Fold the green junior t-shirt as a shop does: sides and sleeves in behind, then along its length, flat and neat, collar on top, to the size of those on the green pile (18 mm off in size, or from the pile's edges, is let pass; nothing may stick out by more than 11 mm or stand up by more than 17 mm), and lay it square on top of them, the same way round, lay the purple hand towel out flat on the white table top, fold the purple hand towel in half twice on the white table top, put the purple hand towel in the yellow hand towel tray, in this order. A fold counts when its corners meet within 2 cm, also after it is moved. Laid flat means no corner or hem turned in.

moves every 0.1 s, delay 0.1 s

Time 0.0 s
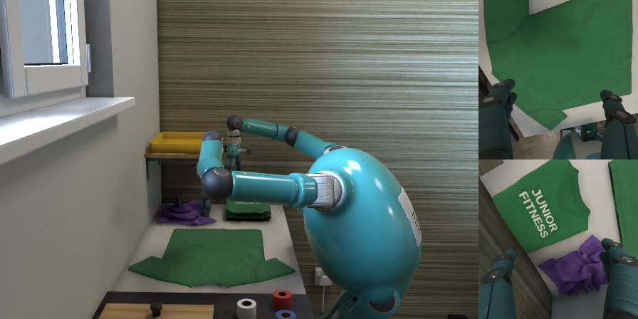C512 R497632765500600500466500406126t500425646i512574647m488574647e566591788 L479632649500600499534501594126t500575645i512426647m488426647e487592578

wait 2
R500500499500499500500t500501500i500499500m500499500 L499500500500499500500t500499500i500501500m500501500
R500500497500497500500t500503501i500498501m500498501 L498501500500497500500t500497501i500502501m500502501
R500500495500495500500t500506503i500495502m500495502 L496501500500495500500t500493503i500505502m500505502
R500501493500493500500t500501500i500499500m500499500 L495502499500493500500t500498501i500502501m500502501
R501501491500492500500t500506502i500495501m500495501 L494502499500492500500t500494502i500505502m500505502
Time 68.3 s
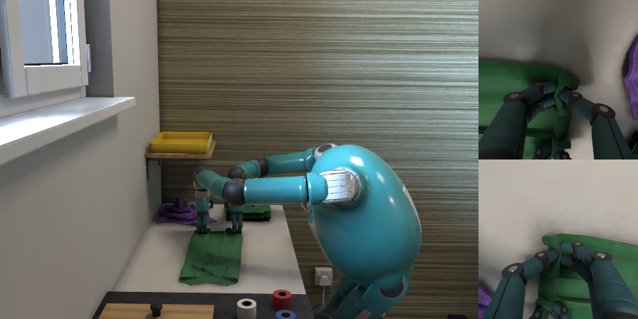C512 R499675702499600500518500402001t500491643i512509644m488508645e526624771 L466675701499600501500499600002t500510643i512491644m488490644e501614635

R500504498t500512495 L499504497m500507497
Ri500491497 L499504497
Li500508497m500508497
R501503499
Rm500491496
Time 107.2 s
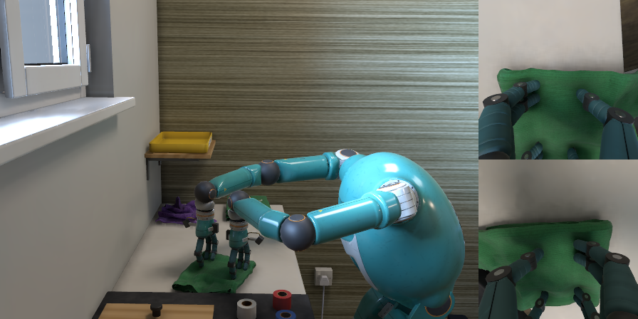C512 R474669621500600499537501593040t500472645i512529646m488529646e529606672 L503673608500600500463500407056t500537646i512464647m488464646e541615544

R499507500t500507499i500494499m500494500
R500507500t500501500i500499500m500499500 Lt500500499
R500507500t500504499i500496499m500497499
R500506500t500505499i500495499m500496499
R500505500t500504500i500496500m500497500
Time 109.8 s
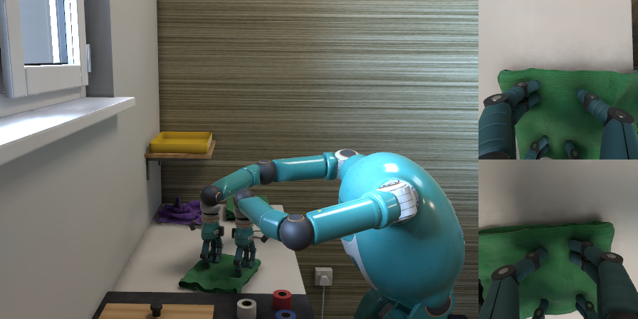C512 R480672625500600500539500592031t500475645i512523646m488524646e526607683 L508673613500600500461500408055t500537646i512465647m488465647e541615546

R511502509500502499500 L511501507i500498500
R513502509500502500500 L512502506499502499500m500498500
R514502508500502500500 L513502504499503499500
R514502507500502499500 L513501503500503500500
R514502505500503499500 L513501502500503500500m500498500
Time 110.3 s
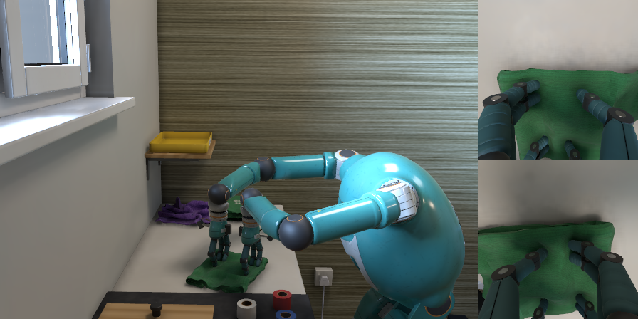C512 R486673629500600500542500591031t500475645i512523646m488524646e526607691 L514673615500600499458500409056t500537646i512464647m488464647e541616547

R514502505500504499500 L512501501500503500500
R514502505501504500500 L512501500500504500500
R514502505501504500500 L512501500500504500500
R514502506500504499500 L512501500499505499500
R514502506500505499500 L511501500499505499500
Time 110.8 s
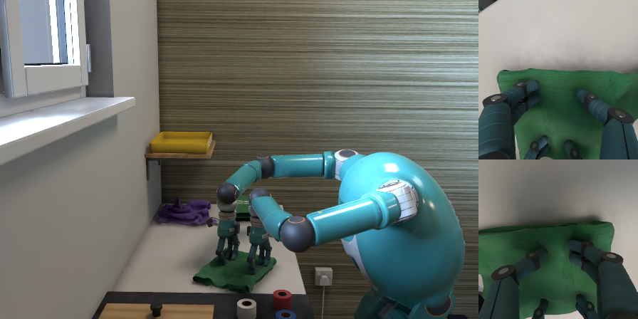C512 R494673632500600500548500588031t500475645i512523646m488524646e526607699 L520673616500600499451500413056t500537646i512464647m488464647e541616545

R514502506500506500500 L511501501500506500500i500499500
R514502507500506500500 L510502500500506500500
R514502507500507499500 L510501500500506500500
R514502508501507499500 L510501501500507500500m500499500
R514502508501507499500 L509501501500508500500
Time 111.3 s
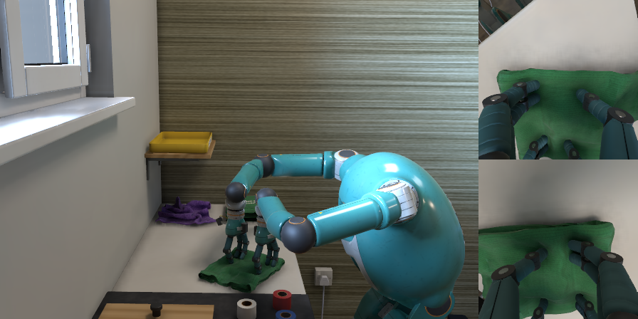C512 R501673635500600500558500581031t500475645i512523646m488524646e526606704 L526673617500600500442500419056t500537646i512464646m488464647e542617544

R514502509500508500500 L509501501500508500500
R515502509500508500500 L509501501500508499500
R515502509500509499500 L508501501500509499500i500499500
R515502509500509499500 L508502501500509500500i500500501
R516502510501510499500 L508501501500510500500
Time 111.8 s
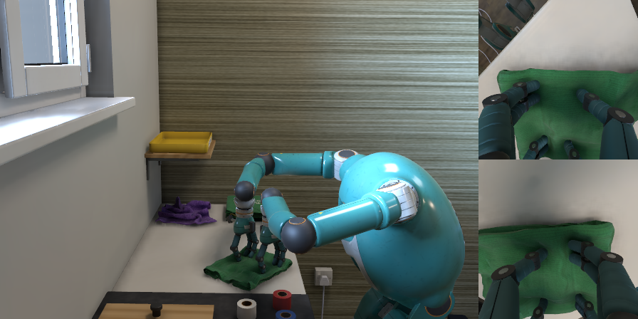C512 R508673639500600500569500573031t500475645i512523646m488524646e527606710 L530673617500600500431500428056t500537646i512464646m488464646e542617544

R517502510501510500500 L508501502499510500500
R517502511500511500500 L508501502499511500500i500499500
R517502511500511499500 L508501503500511500500
R517502512501511499500 L507501504500512500500
R518502512501512499500 L507502504500512500500
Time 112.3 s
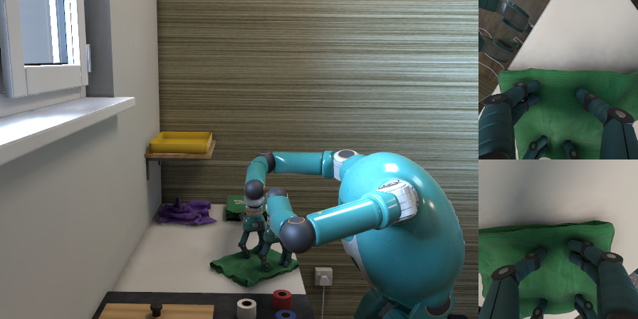C512 R517673644500600500581500558031t500475645i512523646m488524646e528606716 L534673619500600499418500442056t500537646i512465647m488464646e542617544

R519502512500512500500 L507501505500512500500
R520502512500513500500 L508501505500513500500i500499500
R520502512500513499500 L508501506500513500500
R521502512501513499500 L507501506500513500500
R521502512501513499500 L507501507500513500500
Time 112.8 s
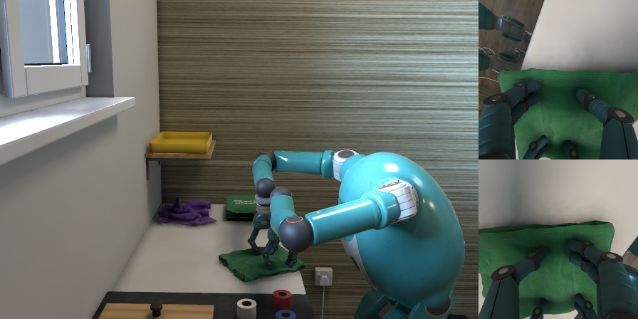C512 R527673650500600500593500538031t500475645i512523646m488524646e531606723 L538673621500600499407500462055t500537646i512465646m488464646e541617547

R520502512500513499500 L507501507500513500500
R520501511500512500500 L507501507500512500500t500500499
R518501510501511500500 L506501507500511500500i500498500
R517502509501510499500 L506501507500510500500
R516502508500509499500 L506501506500509500500t500501500
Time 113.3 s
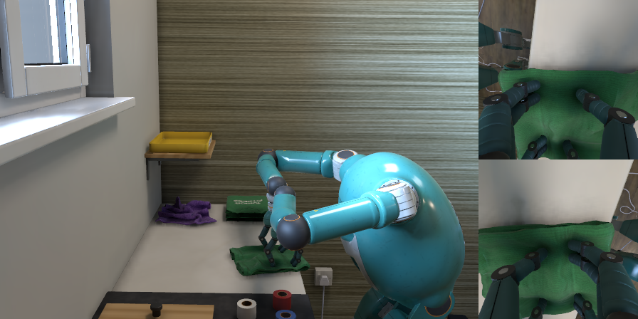C512 R537673655500600500599500517031t500475645i512523646m488524646e533606729 L541673625501600499401500483055t500537645i512464646m488464646e539617550

R514501508500508499500 L505501505500508500500
R512501506501507500500 L504501505500507500500t500501501m500499501
R511502505501506500500 L504501505500507500500
R509502504500505499500 L503501503500505501500
R507501504500504499500 L502501502500504501500
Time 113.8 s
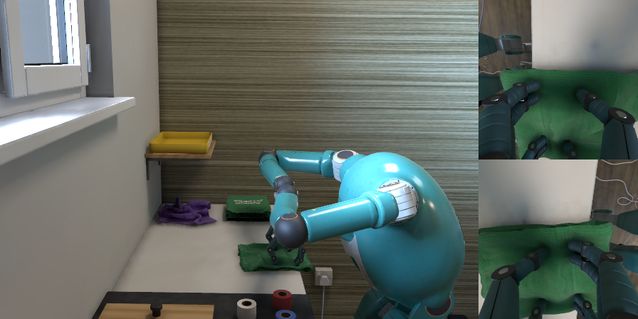C512 R543673658500600500600500503031t500475645i512523646m488524646e535607732 L544673628500600499400500498056t500537645i512464646m488464647e538617554

R505502503500503500500 L501501502m500499500
R503502502 L501501502500501500500i500499501
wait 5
Lt500500501
Li500499500
hold
R501501501
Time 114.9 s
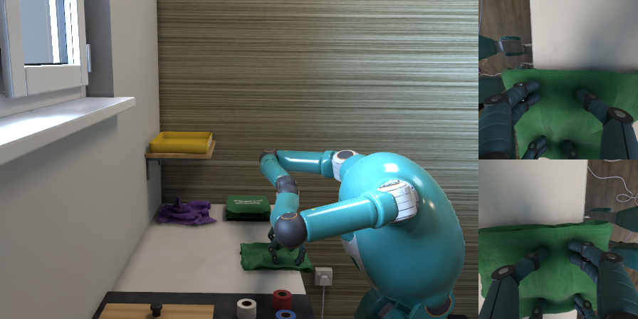C512 R545673659500600500600500500031t500475645i512523646m488524646e535607733 L544673628500600499400500500056t500537646i512464647m488464647e538617554

R501500501 L500499500m500499500
R501497501 L500497500t500500499
R501493501 L500492500
R500489500 L500488500
R500486500 L500486500
R500485500 L500485500i500501500m500501500
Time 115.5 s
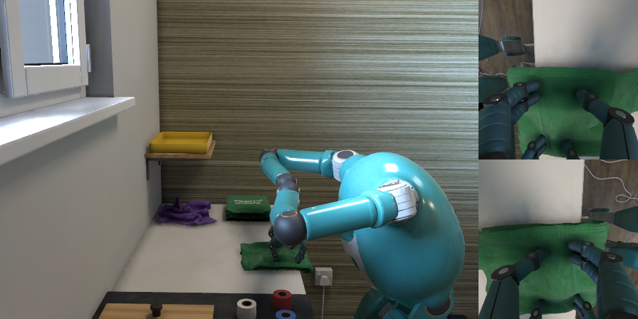C512 R545669659500600500600500500031t500475645i512523647m488524646e535604733 L544669628500600499400500500056t500537645i512464647m488464647e538615555

R499486500t500499500i500502500m500501500 L498485500
R497487500t500498500i500503500m500502500 L497487500
R494487500t500492500i500508500m500507500 L495488500
R492488500t500497500i500503500m500503500 L492488500
R489489500t500492500i500508500m500508500 L489488500
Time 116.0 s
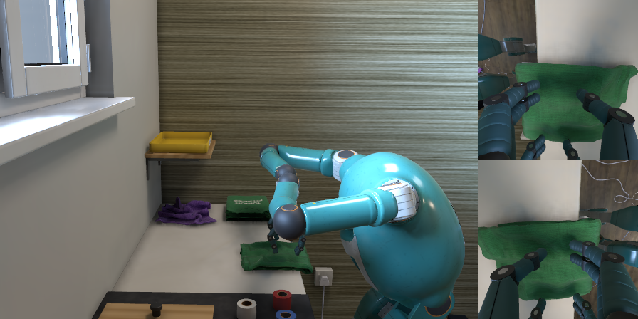C512 R544662659500600500600500500036t500473645i512526647m488527647e535600733 L543662628500600499400500500056t500537645i512464647m488464647e537611555

R489491500t500497500i500503500m500503500 L489490500
R491493500t500494500i500506500m500506500 L491493500
R494496500i500504500 L494496500
L497498500
hold
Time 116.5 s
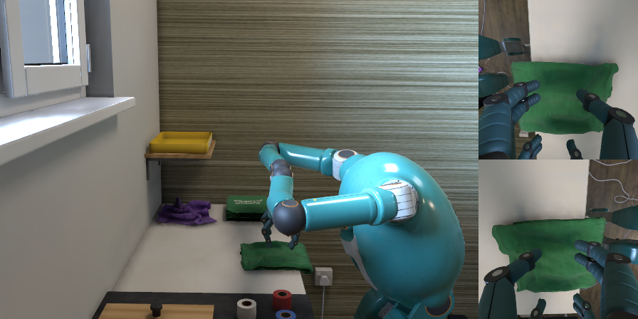C512 R539657659500600500600500500052t500465645i512534647m488534647e536598734 L538658628500600499400500500056t500537645i512464647m488464647e537608555

R500500500
hold
hold
B494500499
B483499498
B470499496
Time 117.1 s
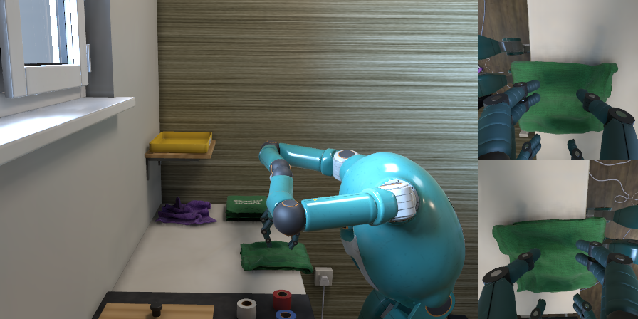C512 R540658659501600500600499500054t500464645i512535647m488535647e536598734 L539658629500600499400500500056t500537645i512464647m488464647e538608555

B459498494
B449498492
B442498491
B438498491
L501500500 B436497491
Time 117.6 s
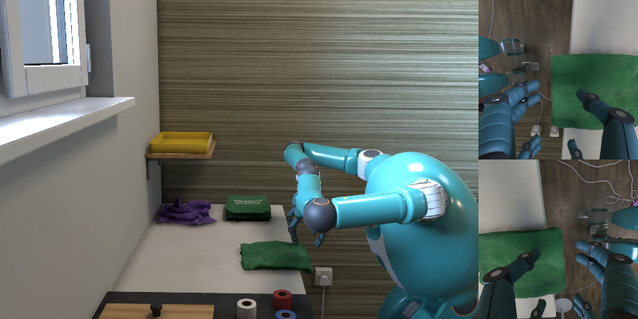C512 R570657665500600500600500497054t500464645i512535647m488535647e570598740 L568658634500600499400500503056t500537645i512464647m488464647e565608561

B438497491
B443498492
B450498493
B459499494
B470499495
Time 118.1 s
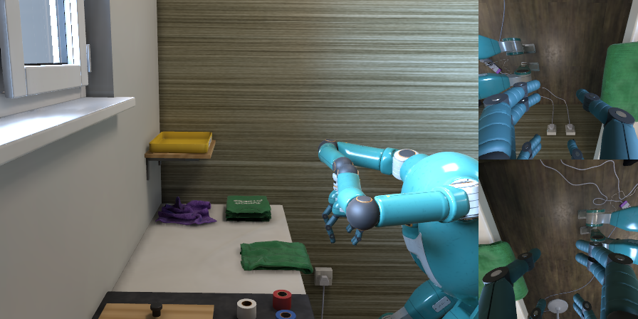C512 R599657670500600500600500494054t500464645i512535647m488535647e598598744 L597657639500600499400500506056t500537645i512464647m488464647e589608565

B483499497
hold
hold
hold
hold
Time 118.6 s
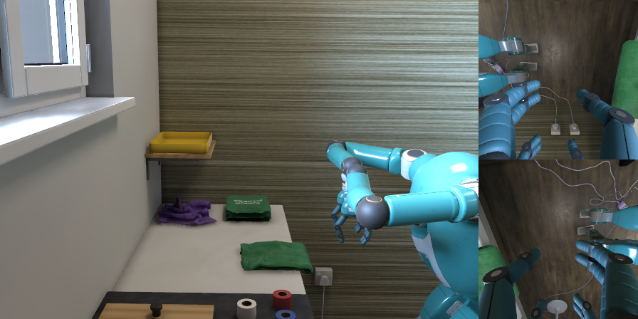C512 R605657671500600500600500494054t500464645i512535647m488535647e607598745 L602658640500600499400500506056t500537645i512464647m488464647e597608567

hold
hold
hold
hold
R499500499500500501500 L500500499500500501500
R498501498500500502500 L499501498500500502500
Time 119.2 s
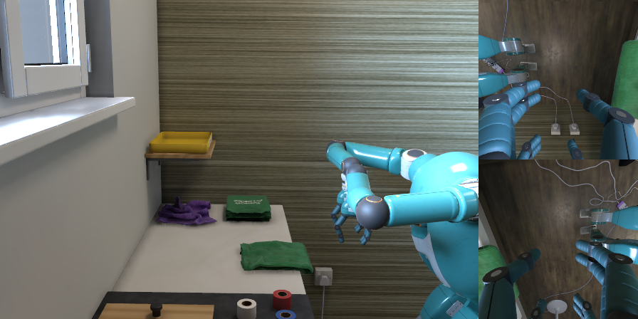C512 R605657671500600500600500494054t500464645i512535647m488535647e607598745 L602658640500600499400500506056t500537645i512464647m488464647e597608567

R498501497500500503500 L498501497500500503500
R497502496500499504500 L497502496500499504500
R496502495500499504500 L497502495500499504500
R495502495500500505500 L496503494501499505500
R494503494500500507500 L495503493501500506500
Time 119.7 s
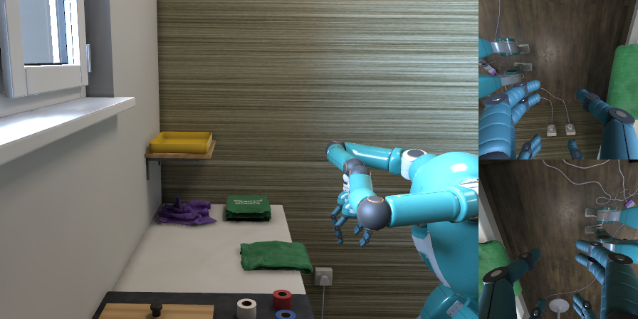C512 R603658668494600500600506494054t500464645i512535647m488535647e606598743 L601659638493600499400493505056t500537645i512464647m488464647e597608565

R493504493501499508500 L495503492500499508500
R492504492501499508500 L494504491500499509500
R491504492500499509500 L493505491500499509500
R491506492500499510500 L493505491501499510500
R491506492500499511500 L493505491501499510500
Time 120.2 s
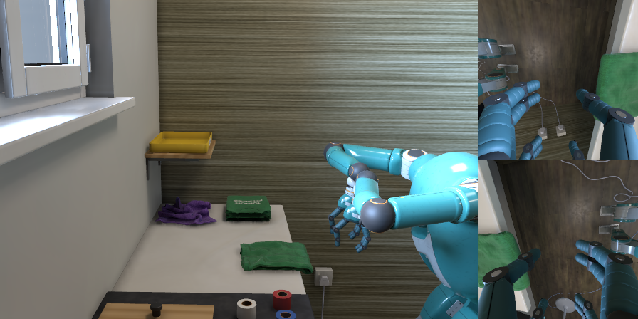C512 R599660664478598500597522496054t500464645i512535647m488535647e603600739 L597661633478597500403478504056t500537645i512464647m488464647e598608560

R491506492500499511500 L493506491500499510500
R491506493501499510500 L492506492500499511500
R491506494501498510500 L492506494501498511500
R491506496500498511500 L492506495501498510500
R491506497500499511500 L492507496500499510500
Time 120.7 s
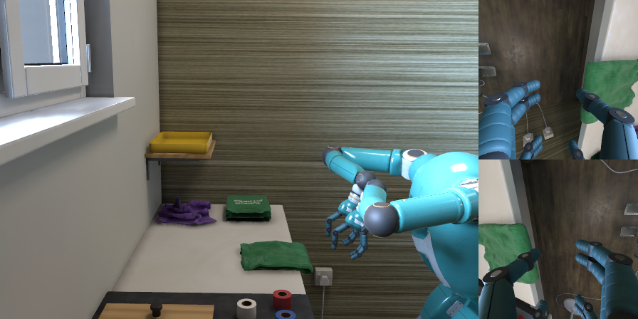C512 R593664660457590500590543499054t500464645i512535647m488535647e600603733 L592664629457590500410457501056t500537645i512464647m488464647e600610556

R491506498500499510500 L492507498500499511500
R491507499500499510500e499506494 L492507499501499511500
R492507500500500511500e498505494 L492507500500500510500
R492508500500500511500 L493507500500500510500
R493509500500500510500 L493508500500500510500e499506505
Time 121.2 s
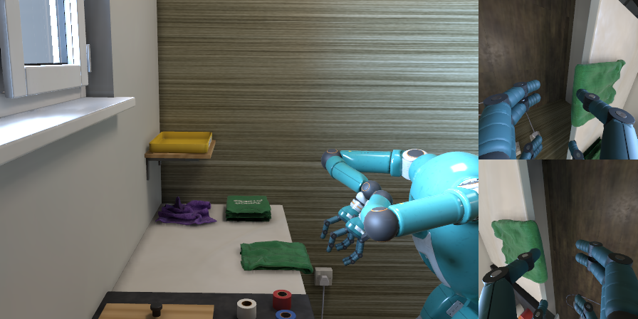C512 R588667660442581500581558500054t500464645i512535647m488535647e600606730 L588667628442581500419442500056t500537645i512464647m488464647e600613557

R493509500500500510500 L493509500500500511500e498500507
R493508500500500511500 L493509500500500511500e496495509
R493509500500500511500 L493509500500500510500e496494511
R493510500500500510500e497506490 L492509500500500510500e496494512
R492508500500500510500t500499500i500501500m500501500e496497487 L491508500500500511500e496494514
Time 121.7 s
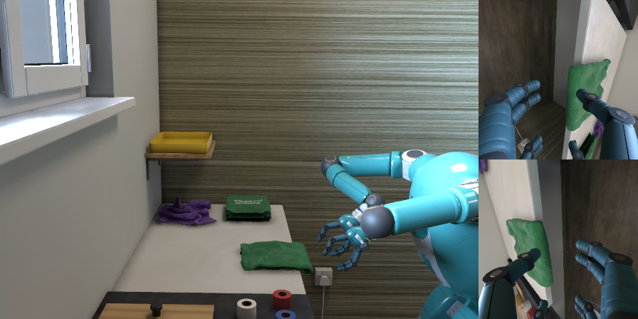C512 R584672660427568500568573500054t500464645i512535647m488535647e599613727 L584672628427568500432427500056t500537645i512464647m488464647e598613561

R492508500500500511500e495495485 L491509500500499510500e496495515
R491508500500500511500e495495482 L491508500500500510500e496495516
R490508500500500510500e493486475 L491508500500500510500e496495518
R490507500500500509500e492476465 L490507500500500510500e495486526
R488504500500500508500e494476467 L488504500500500508500e496479528
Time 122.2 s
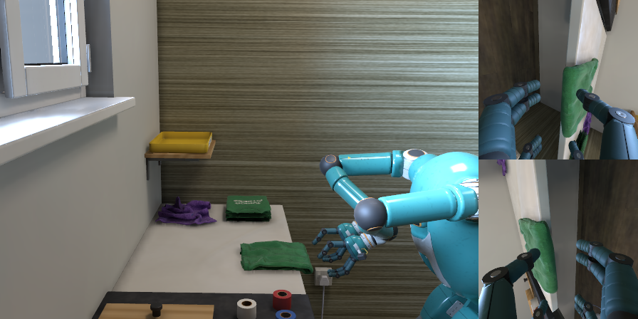C512 R578676660414551499551586500055t500463645i512536647m488536647e595606713 L578676628414551500449414500056t500537645i512464647m488464647e595608573

R487503500501500506500e497482475 L486503500500500506500e497482522
R486502500e499488487 L485503500e499488511
R485502500500501501500e500492498 L485502500500499501500e499493501
R484501501e501495502 L485501500e500495498
R485501501e501495503 L486501500e500495497
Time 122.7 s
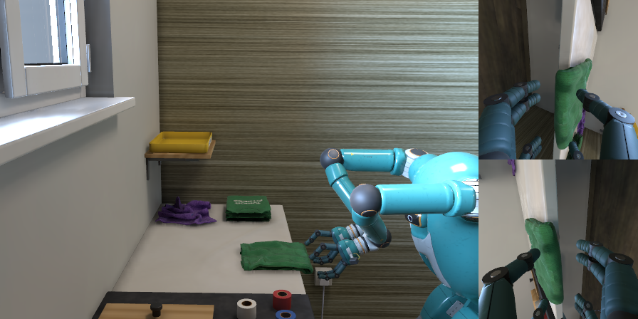C512 R570677660411545500545589500055t500463645i512536647m488536647e594600707 L570677628411545500455411500056t500537645i512464647m488464647e595602578

R487501500e500496503 L487501500e500495497
R490501500e500497502 L489501500
R492501500 L491500500
R493500500 L494500500
R495500500 L496500500
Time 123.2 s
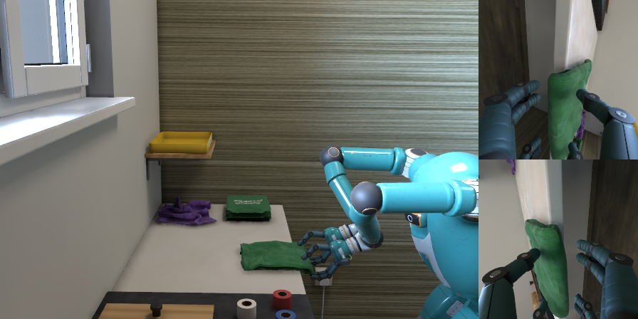C512 R564677660411545500545589500055t500463645i512536647m488536647e595598708 L564677628411545499455411500056t500537645i512464647m488464647e595601577

R497500500 L497500500
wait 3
L500500500
R499499500t500501500i500499500m500499500 L499500500t500499500i500501500m500501500
R497499500 L497499500
R496499499 L496499500500501500500t500500501
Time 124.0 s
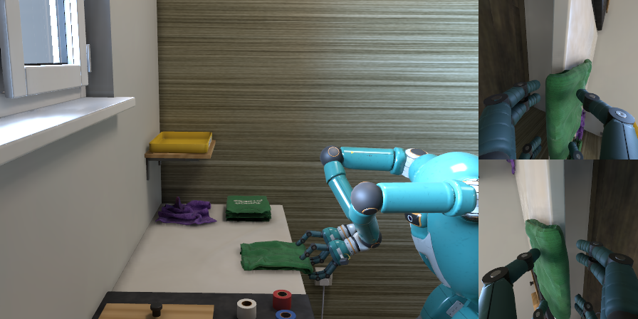C512 R563677660411545500545589500055t500463645i512535647m488536647e595598709 L563677628411545499455411500055t500537645i512465647m488465647e595600577

R497499499t500504500i500497500m500497500 L497499501t500496500i500503500m500503500
R497499500500499500500t500503500 L498499500t500497500
R498498500t500504500i500496500m500497500 L499498500t500495499i500504499m500504499
Rm500497500 L500498500t500497500i500503500m500503500
R500498500t500504500 L500498500t500496499i500503499m500503499
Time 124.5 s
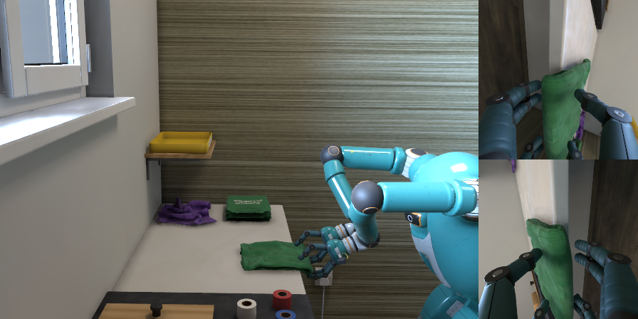C512 R561677660411545499545589500049t500467645i512533647m488533647e595597709 L562677628411545500455411500049t500533645i512467647m488467647e595600576

R500498501t500508498i500494499m500494499 L500498500t500498500i500503500m500503500
R500498500t500502500i500498500m500499500 L500498500t500497500
R500498500t500506499i500495499m500495499 L500498500t500492499i500506499m500506499
R500498500t500500501i500498500m500498500 L500498500t500499500i500501500m500501500
R500498500t500503500i500497500m500497500 L500498500t500493499i500506499m500506499
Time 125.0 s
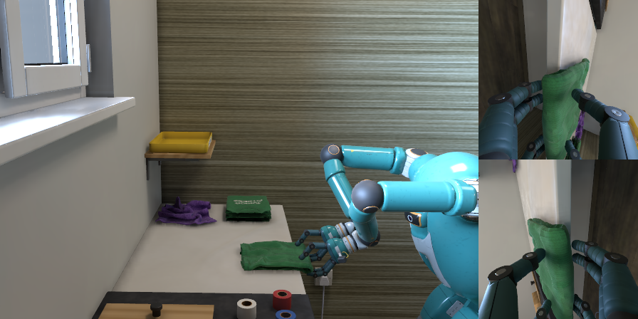C512 R561675660411545499545589500039t500472645i512528646m488529646e595596709 L562676628411545500455411500040t500528645i512472646m488472646e595599576

Rt500499501i500499501 Lt500502501i500500501m500500501
Lt500497500i500502500m500502500
Rt500500501i500498500m500498500 Lt500501501i500501501m500501501
R500499500t500504499 Lt500498500i500502500m500502500
Rt500503500i500497500m500498501 L500499500i500502500m500502500
Rt500503499i500498499m500499500 Lt500497500
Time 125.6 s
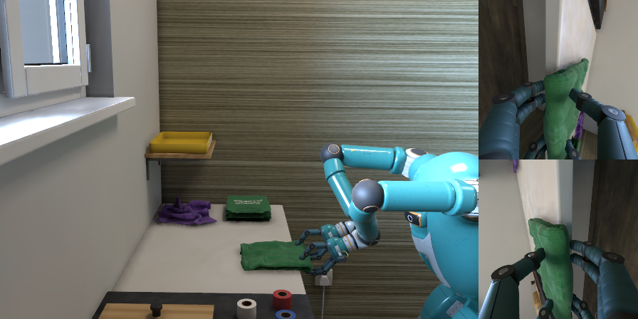C512 R561675660411545499545589500033t500475645i512525647m488525646e595596710 L562675628411545500455411500032t500524645i512475646m488475646e595598576

Rt500507498i500494499m500495499 Lt500493498i500505499m500505499
Rt500510497i500492498m500492498 Lt500499500i500501500m500501500
Rt500508498i500494499m500494499 Lt500497499i500504499m500503499
Rt500503500 Lt500497499i500504499m500504499
Ri500499500 Lt500496499
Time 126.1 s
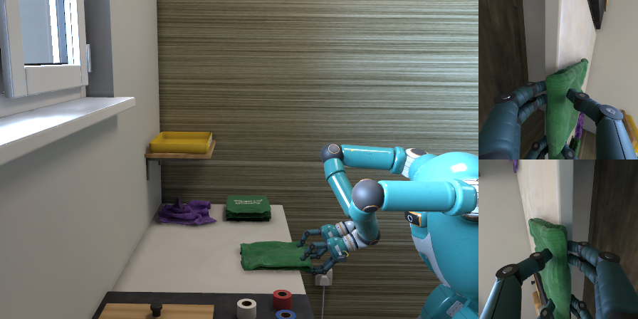C512 R561675660411545499545589500016t500484643i512517645m488519645e595596710 L562675628411545500455411500023t500520644i512479646m488479646e595598576

Rt500498501i500500501m500500501 Lt500495498i500504499m500505499
Rt500496501i500503501m500503501 Lt500494498i500505499m500505499
Rt500500501i500500501m500500501 Lt500492498i500507499m500506499
R500499500t500505499i500497499m500496499 L500499500t500491497i500508498m500507498
Rt500510497i500493498m500492498 Lt500490497i500508498m500509498
Rt500512496i500491497m500490497
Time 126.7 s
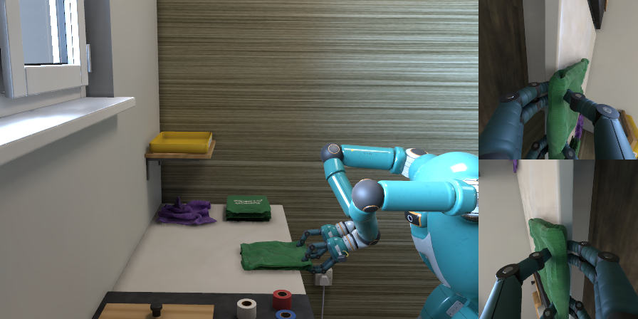C512 R561675660411545499545589500018t500483645i512518646m488519646e595596710 L562675628411545500455411500009t500512642i512486644m488485644e595598576

Ri500492498 Lt500494498m500505499
Ri500493498m500494498 Lt500495498i500504499
Rt500507497i500493498m500494498 Lt500493498i500506499m500505499
Lt500491497i500507498m500507498
Rt500510496i500492498m500492498 Lt500488495i500510497m500509497
Rt500513494i500490496m500489496 Lt500485493i500512496m500511496
Rt500515493i500488496m500488496 Lt500485493m500512496
Rt500516492i500488495m500487495 Lt500484492i500513495m500512495
Ri500487495 Lm500513495
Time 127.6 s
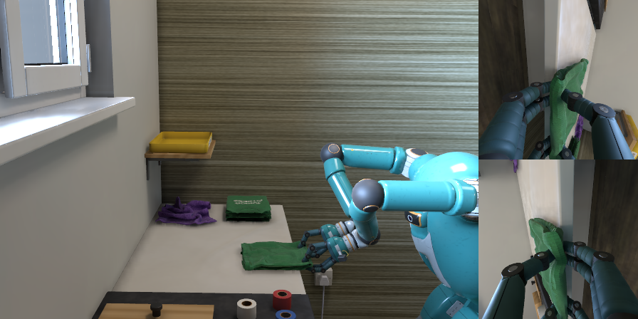C512 R561674660411545499545589500003t500491643i512511645m488511645e595596710 L562675628411545500455411500004t500510644i512489646m488489645e595598576

Rt500516492 Lt500483492i500514495
hold
hold
Li500514494m500513495
Li500515494
Lt500482491m500514494
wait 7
R501499500 L499499500
R501499500500501499500 L499499500500500499500
R500497500 L499497500500500498500
R499496500500500498500 L499496500500500498500
R499494500500500497500e501488503 L499494500500500498500
R499493500500500497500 L499493500500500497500e501487497
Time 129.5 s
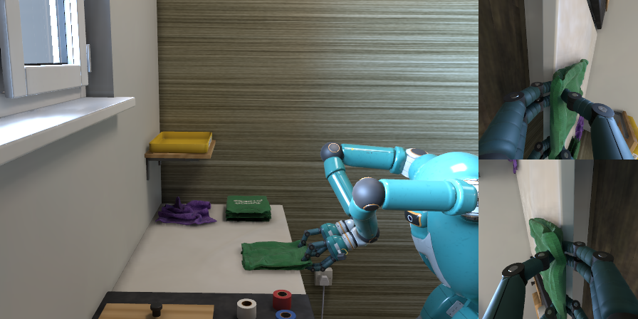C512 R562673660412547500547588500003t500491643i512511645m488511645e595594710 L561673628412547500453412500004t500510644i512489646m488489645e595596575

R498492501500500496500 L499491500500500496500i500515493
R498490500500500495500 L498490500500500495500
R498489501500500495500m500487495 L498490500500500494500
R498487500500500494500 L498488500500500494500
R497486500500500493500t500516492 L498485501500500494500
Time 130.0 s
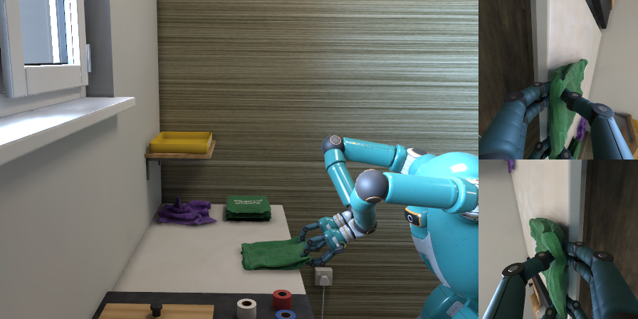C512 R561669660416554500554584500003t500491643i512511645m488511645e597587713 L560669628416554500446416500004t500510644i512489646m488489645e596590572

R497485500500500492500e507479507 L497484500500500493500
R496484500500500492500e507478509 L496484500500500491500
R496483500500500491500i500486494e509478509 L496483499500500491500e504487494
R496483501500500491500 L496483500500500491500
R496482500500500491500 L496482500500500490500e509478493
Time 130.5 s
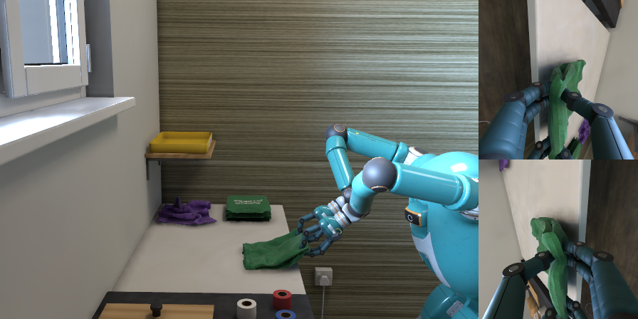C512 R559660660426567500567574500003t500491643i512511645m488512645e601574719 L559660628426567500433426500004t500509644i512489646m488489645e600579565

R496481500500500491500m500486494 L496481500500500491500e509476497
R496483500500500490500 L496484500500500491500e508481496
R495485500500500490500 L495484500500500490500e507487494
R496485501500500490500 L496484500500500490500e506490496
R495482501500500491500 L495482500500500491500e506489497
